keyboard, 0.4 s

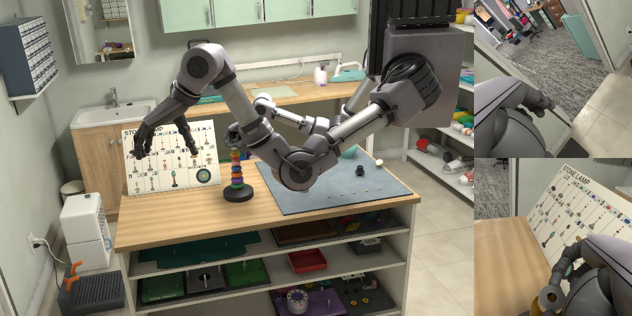R -63 682 1627, -17 93 -34, -82 5 57, 15, tips 15 25 109, 22 64 110, 5 45 63, -12 42 56, -28 39 51. L -183 366 892, 0 100 0, 98 0 -18, 96, tips 15 12 123, 26 -105 124, 5 -106 125, -16 -106 122, -40 -102 103. Base. Camera 901, -3 41 91, 100 8 0

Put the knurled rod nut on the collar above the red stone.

R> f12 e6 x14
